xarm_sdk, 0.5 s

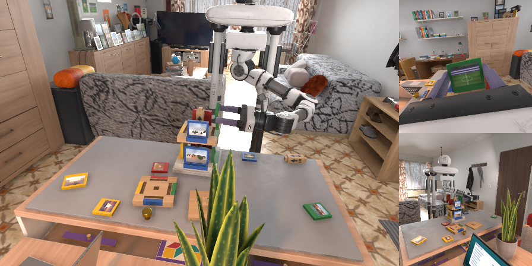R 732 -70 237, 1 -100 7, -99 0 15, 75. Base. Camera 1534 -21 568, -88 -13 -46, -17 99 3
arm.set_servo_cartesian([731.8, -70.1, 236.7, 65.6, -80.3, 24.9])
arm.set_gripper_position(577)
base.move(0.0, 0.0, 0.0)

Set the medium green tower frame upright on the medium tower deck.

arm.set_servo_cartesian([721.6, -82.5, 211.6, -1.0, -79.8, 91.1])
arm.set_gripper_position(501)
base.move(-0.1, 0.0, 0.0)
